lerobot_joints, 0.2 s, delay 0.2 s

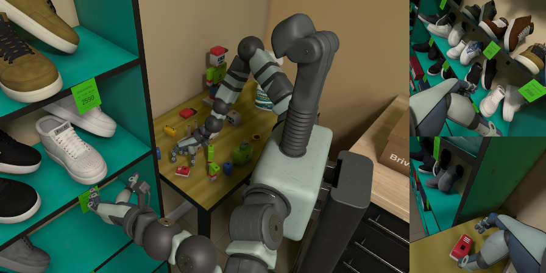R joints 126 32 12 126 -7 25 -27, 453 -144 55, -4 37 -93, 99 11 0, 61, tips 12 2 105, 20 76 106, 5 76 105, -8 34 55. L joints 147 104 100 139 72 -13 41, 375 304 436, 55 -82 -12, -77 -56 30, 81, tips 13 10 103, 18 -89 104, 3 -89 105, -11 -90 102. Torso joints 819. Base. Camera 8 647 986, 31 -68 -66, -91 -42 1
{"right_j1.pos": 126.4, "right_j2.pos": 32.3, "right_j3.pos": 12.3, "right_j4.pos": 125.9, "right_j5.pos": -7.2, "right_j6.pos": 25.2, "right_j7.pos": -26.7, "right_grip.pos": 76, "right_thumb_x.pos": 12.4, "right_thumb_y.pos": 2.3, "right_thumb_z.pos": 104.6, "right_index_x.pos": 20.0, "right_index_y.pos": 75.8, "right_index_z.pos": 105.7, "right_middle_x.pos": 5.4, "right_middle_y.pos": 75.8, "right_middle_z.pos": 105.5, "right_ring_x.pos": -8.3, "right_ring_y.pos": 33.6, "right_ring_z.pos": 55.4, "left_j1.pos": 146.9, "left_j2.pos": 103.9, "left_j3.pos": 99.6, "left_j4.pos": 138.7, "left_j5.pos": 72.0, "left_j6.pos": -13.1, "left_j7.pos": 40.6, "left_grip.pos": 100, "left_thumb_x.pos": 12.6, "left_thumb_y.pos": 10.3, "left_thumb_z.pos": 103.3, "left_index_x.pos": 17.7, "left_index_y.pos": -89.0, "left_index_z.pos": 104.3, "left_middle_x.pos": 3.4, "left_middle_y.pos": -89.5, "left_middle_z.pos": 105.3, "left_ring_x.pos": -10.6, "left_ring_y.pos": -90.1, "left_ring_z.pos": 102.1, "t1.pos": 818.5, "forward.pos": 0.0, "left.pos": 0.0, "turn_left.pos": 0.0}

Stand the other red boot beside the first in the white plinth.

{"right_j1.pos": 124.4, "right_j2.pos": 32.0, "right_j3.pos": 12.5, "right_j4.pos": 124.0, "right_j5.pos": -9.2, "right_j6.pos": 22.8, "right_j7.pos": -30.6, "right_grip.pos": 76, "right_thumb_x.pos": 12.5, "right_thumb_y.pos": 2.2, "right_thumb_z.pos": 104.6, "right_index_x.pos": 20.0, "right_index_y.pos": 76.0, "right_index_z.pos": 105.7, "right_middle_x.pos": 5.4, "right_middle_y.pos": 76.0, "right_middle_z.pos": 105.5, "right_ring_x.pos": -8.3, "right_ring_y.pos": 33.6, "right_ring_z.pos": 55.5, "left_j1.pos": 147.0, "left_j2.pos": 104.0, "left_j3.pos": 99.6, "left_j4.pos": 138.8, "left_j5.pos": 72.0, "left_j6.pos": -13.1, "left_j7.pos": 40.6, "left_grip.pos": 100, "left_thumb_x.pos": 12.6, "left_thumb_y.pos": 10.3, "left_thumb_z.pos": 103.3, "left_index_x.pos": 17.8, "left_index_y.pos": -89.0, "left_index_z.pos": 104.3, "left_middle_x.pos": 3.4, "left_middle_y.pos": -89.5, "left_middle_z.pos": 105.3, "left_ring_x.pos": -10.6, "left_ring_y.pos": -90.1, "left_ring_z.pos": 102.1, "t1.pos": 818.6, "forward.pos": 0.1, "left.pos": 0.0, "turn_left.pos": 0.0}
